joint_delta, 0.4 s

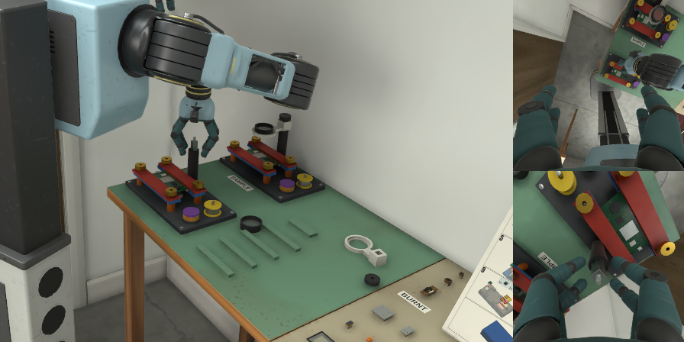R joints 69 24 -90 98 -109 83 134, 420 -35 108, -2 2 -100, -51 86 3, 34, tips 19 -25 131, 19 25 131, -19 25 131, -19 -25 131. L joints 128 36 -97 104 -57 97 -22, 398 108 438, 0 0 -100, 0 -100 0, 112, tips 19 66 131, 19 -66 131, -19 -66 131, -19 66 131. Torso joints 755. Base. Camera -737 -825 759, 79 42 -45, 50 -86 8

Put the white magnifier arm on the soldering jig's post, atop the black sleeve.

R558567554584571572482499t500499500m500500500r500500500 L500499500500500500500500 B500500500
